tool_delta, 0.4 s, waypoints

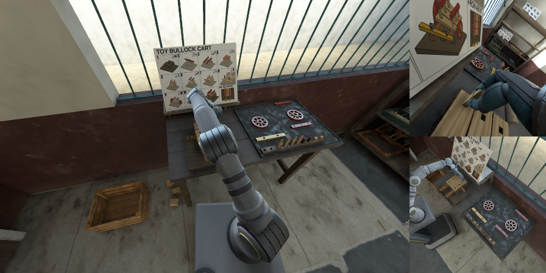R 61 525 591, -2 98 19, 98 -2 19, 4, tips 13 27 104, 14 48 105, 5 38 53. Base. Camera 1448, 0 76 65, 100 0 0

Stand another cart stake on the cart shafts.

R500500490500500499508t500493500i499508500m500500501 B500501500
